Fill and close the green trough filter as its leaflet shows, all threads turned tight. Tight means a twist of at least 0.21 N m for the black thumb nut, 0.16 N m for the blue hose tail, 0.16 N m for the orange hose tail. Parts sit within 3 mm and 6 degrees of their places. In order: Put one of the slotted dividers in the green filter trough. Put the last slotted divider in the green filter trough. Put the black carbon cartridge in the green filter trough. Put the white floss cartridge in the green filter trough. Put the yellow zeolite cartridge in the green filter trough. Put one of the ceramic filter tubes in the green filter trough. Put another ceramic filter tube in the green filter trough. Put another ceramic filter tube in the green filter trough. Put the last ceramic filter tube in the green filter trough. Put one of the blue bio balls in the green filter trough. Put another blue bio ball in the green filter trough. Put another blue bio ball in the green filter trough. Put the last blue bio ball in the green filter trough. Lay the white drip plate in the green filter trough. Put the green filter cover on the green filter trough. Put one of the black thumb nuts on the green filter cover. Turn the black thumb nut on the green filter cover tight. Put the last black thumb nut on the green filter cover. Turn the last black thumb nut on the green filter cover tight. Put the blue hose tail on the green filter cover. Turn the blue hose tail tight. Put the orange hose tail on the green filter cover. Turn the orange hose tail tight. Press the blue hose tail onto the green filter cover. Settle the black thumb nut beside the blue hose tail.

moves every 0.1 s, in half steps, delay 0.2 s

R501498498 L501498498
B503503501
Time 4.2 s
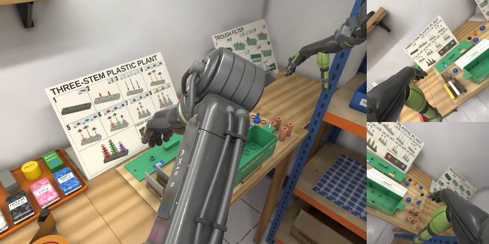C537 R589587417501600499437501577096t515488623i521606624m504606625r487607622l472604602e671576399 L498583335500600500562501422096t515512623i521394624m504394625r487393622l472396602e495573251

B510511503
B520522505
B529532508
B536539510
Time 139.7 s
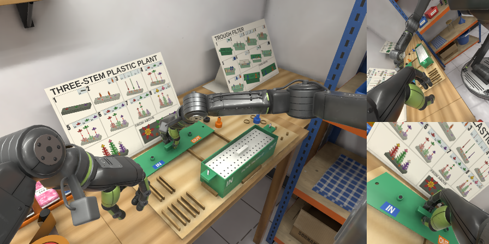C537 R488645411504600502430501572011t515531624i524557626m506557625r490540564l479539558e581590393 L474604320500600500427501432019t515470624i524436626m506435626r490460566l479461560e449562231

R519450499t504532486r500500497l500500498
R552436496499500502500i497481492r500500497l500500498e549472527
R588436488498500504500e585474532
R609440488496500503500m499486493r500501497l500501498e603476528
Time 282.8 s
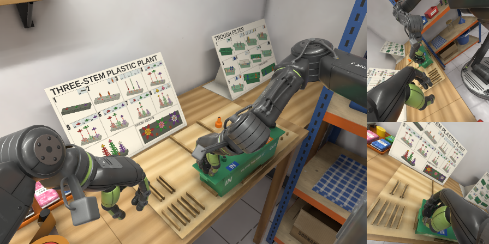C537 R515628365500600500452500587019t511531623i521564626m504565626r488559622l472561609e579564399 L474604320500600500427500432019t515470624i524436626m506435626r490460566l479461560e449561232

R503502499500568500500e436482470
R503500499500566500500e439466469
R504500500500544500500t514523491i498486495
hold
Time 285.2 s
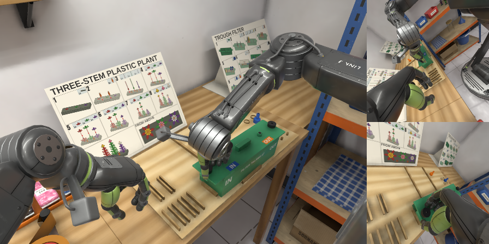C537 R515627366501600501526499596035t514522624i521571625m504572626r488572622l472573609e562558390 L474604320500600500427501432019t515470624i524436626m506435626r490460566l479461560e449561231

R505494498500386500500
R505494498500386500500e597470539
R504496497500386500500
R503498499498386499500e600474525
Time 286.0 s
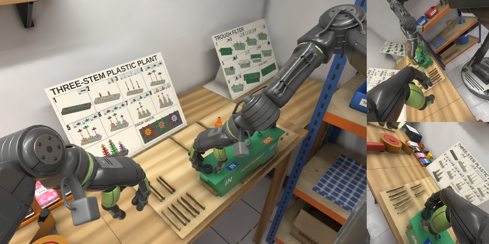C537 R515627365503600500403502524033t515523624i521571625m504571626r488571622l472573609e594545401 L474604320500600500427501432019t515470624i524436626m506435626r490460566l479461560e449560231

R501498498497446501500e451412460
R498496504499468502500
R500498504502482501500e474470481
R500498500502484501500e511522513
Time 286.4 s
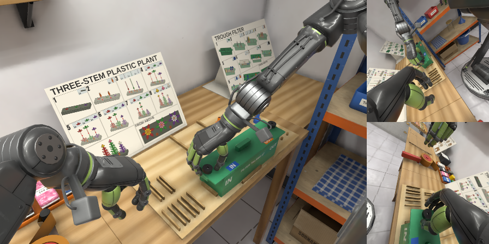C537 R516627365502600499404501473033t515523624i521571625m504571626r488571622l472573609e592530397 L474604320500600500427500432019t515470624i524436626m506435626r490460566l479461560e449561231

R505500498500482500500
R506500501500482500500
R504500500500482500500
R503500499500482500500
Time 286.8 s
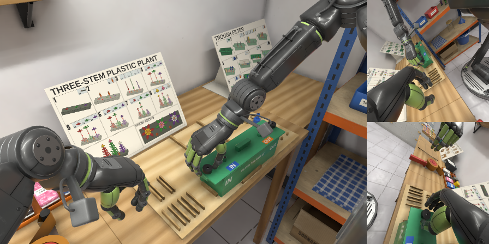C537 R515627366501600500408501460033t515523624i521571625m504571626r488571622l472573609e591530397 L474604320500600500427501432019t515470624i524436626m506435626r490460566l479461560e449561231

R503498499500482500500e520558518
R503498499500482500500
R503500499499482502500
R503500499499482502500e510538507
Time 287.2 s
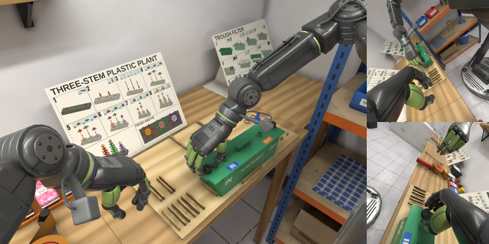C537 R516627366501600500415501448033t515523624i521571625m504571626r488571622l472573609e597541401 L474604320500600500427501432019t515470624i524436626m506435626r490460566l479461560e449561231

R502498501500484500500
R503498499
hold
hold
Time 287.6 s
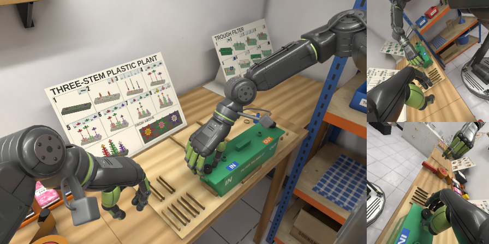C537 R516628366501600500421500438033t515523624i521571625m504571626r488571622l472573609e599549403 L474604320500600500427500432019t515470624i524436626m506435626r490460566l479461560e449561231

hold
Rt500508501i500491500m500490500r500490500l501491500
Rt500511501i500488500m500487500r500488500l501488500
R503498499500502500500t500511500i500489500m500492500r500492500
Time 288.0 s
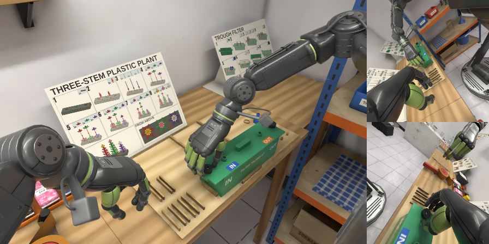C537 R516628366501600500423501436033t515523624i521571625m504571626r488571622l472573609e599549403 L474604320500600500427500432019t515470624i524436626m506435626r490460566l479461560e449561231

Rt500499499i500497500m500499499r500495500
R502500501500502500500t501511496i499495498m500496497r500496500l500496500
Rt502521493i499491496m500493497
Rt503528490i499487495m501491497
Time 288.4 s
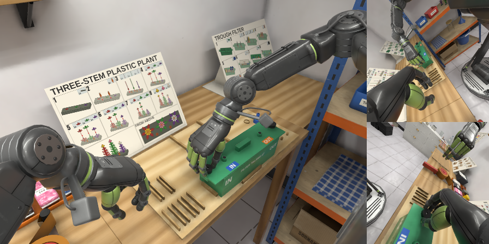C537 R516627366501600500422501437022t515527625i522563626m504564626r487560622l473561609e599549403 L474604320500600500427500432019t515470624i524436626m506435626r490460566l479461560e449561231

R503498499500504500500
R501498498500518500500
R501500498500530500500t502525491m500490496e489460492
R501500498502536501500
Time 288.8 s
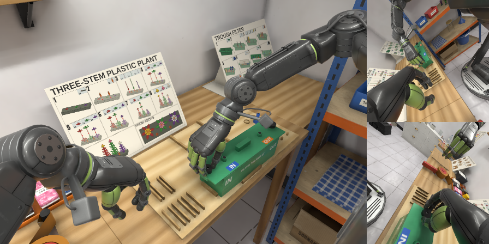C537 R516628366501600500420501440019t515530624i521563625m504564626r488557622l473559609e599548403 L474604320500600500427500432019t515470624i524436626m506435626r490460566l479461560e449561231

R502500501502538501500e481448485
R502502501500538500500t506525492e492478493
R501502498498542499500t508525492e508524507
R500502500500548500500e523560517
